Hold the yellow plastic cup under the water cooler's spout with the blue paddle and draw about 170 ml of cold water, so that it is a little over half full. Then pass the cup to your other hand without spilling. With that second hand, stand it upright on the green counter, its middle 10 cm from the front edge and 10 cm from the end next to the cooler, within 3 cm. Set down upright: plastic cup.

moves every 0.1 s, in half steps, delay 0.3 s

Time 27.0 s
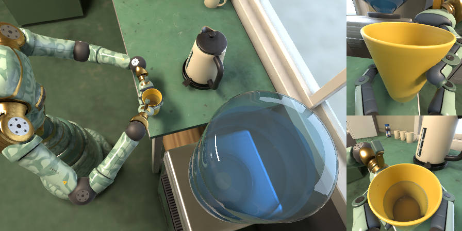C566 R499711362532526591595497468060t500464596i500535597e445711275 L499719358536517408407500464059t500536596i500466597e422718416

Rt500498500i500502500
Rt500496500i500504500
Rt500492501i500510500
Rt500489500i500515499
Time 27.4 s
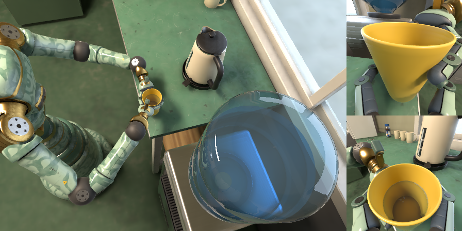C566 R499711362532526591595497468062t500463596i500535597e445711275 L499719358536517408407500464059t500536596i500466597e422718416

Rt500490500i500511500
R496500501t500496500i500504500
hold
Ri500497501
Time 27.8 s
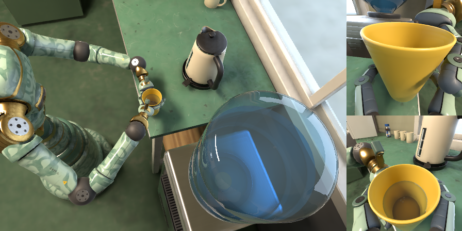C566 R499711362532526591595497468081t500454597i500546597e445711275 L499719358536518408407500464059t500536596i500466597e422718416

R498498500t500502500
Ri500498500
R496498499
R495498497
